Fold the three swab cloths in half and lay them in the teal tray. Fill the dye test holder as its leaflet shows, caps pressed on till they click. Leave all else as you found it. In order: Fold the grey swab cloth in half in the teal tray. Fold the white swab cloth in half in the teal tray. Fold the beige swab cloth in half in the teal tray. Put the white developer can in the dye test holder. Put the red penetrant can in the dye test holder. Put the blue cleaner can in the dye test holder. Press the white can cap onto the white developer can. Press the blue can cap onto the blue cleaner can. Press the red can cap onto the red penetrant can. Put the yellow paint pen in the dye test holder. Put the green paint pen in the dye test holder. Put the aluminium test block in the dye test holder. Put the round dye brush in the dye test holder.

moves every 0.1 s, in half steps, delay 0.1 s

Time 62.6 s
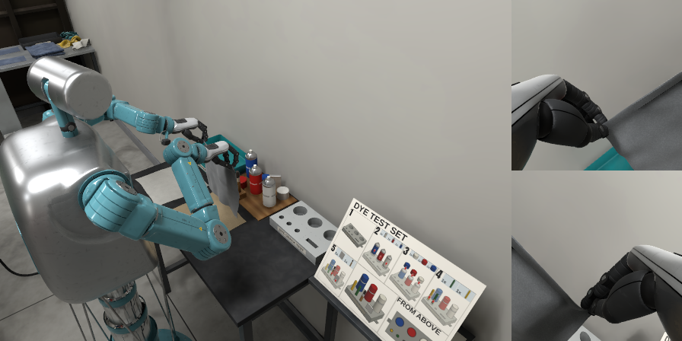C535 R473685521535591525574457553000t509546623i521544623m504558624e464693441 L444685563534591524426542448000t516449623i521435625m504436624e353656586

hold
hold
hold
hold
hold
hold
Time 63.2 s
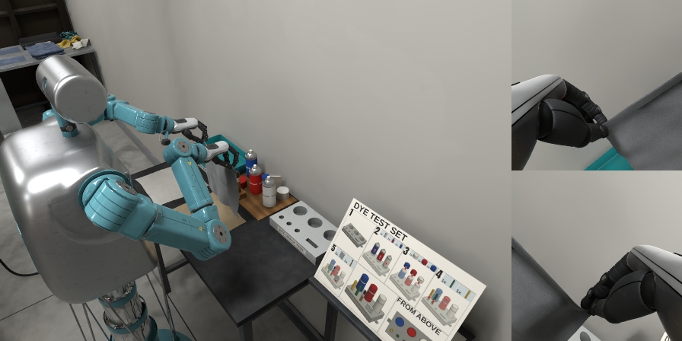C535 R473685521535591525574457553000t509546623i521544623m504558624e464693441 L444685563534591524426542448000t516449623i521435625m504436624e353656586

hold
B500503500
B501511500
B503521500
B505532500
B506541500
R499502502 B507549500
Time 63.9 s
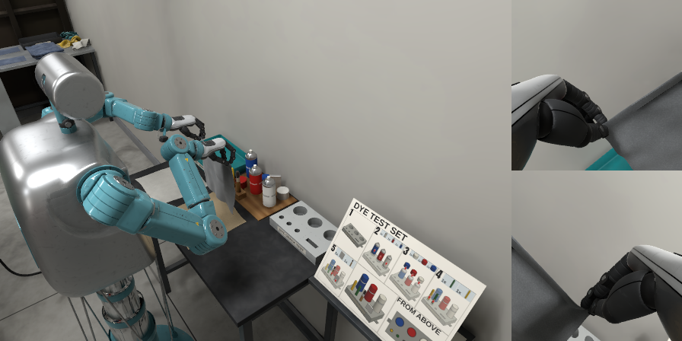C535 R468685531534591525574457552000t509546623i521544623m504558624e457693453 L439685572534591524426542448000t516449623i521435625m504436624e346656598

B508556500
B509560500
B509563500
B509564500
B509564500
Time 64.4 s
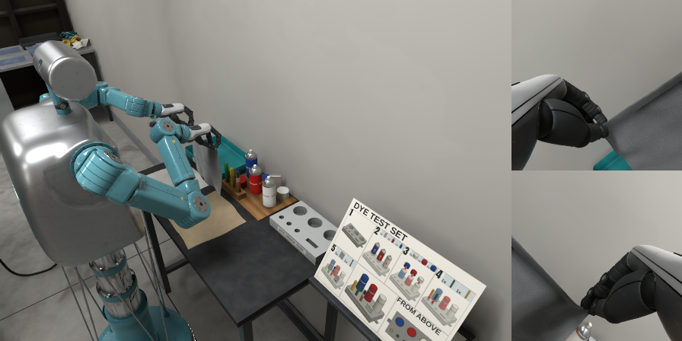C535 R453685560534591525574458553000t509546623i521544623m504558624e441693483 L424685602534591524426542448000t516449623i521435625m504436624e330656628

B509562501
B509558501
B508552500
B506544500
B505536500
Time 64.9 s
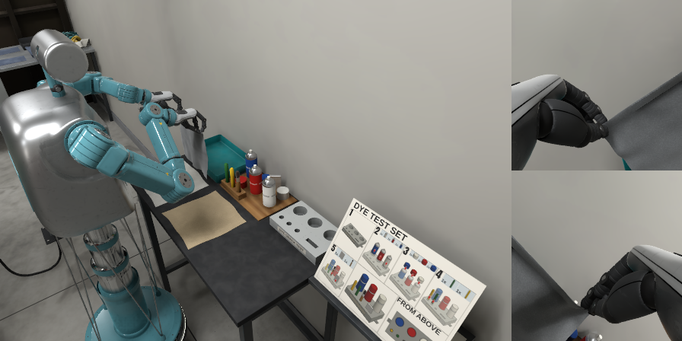C535 R437685589535591525574458553000t509546623i521544623m504558624e427693511 L408685631534591524426542447000t516449623i521435625m504436624e315656655

B504527500
B502517500
hold
hold
hold
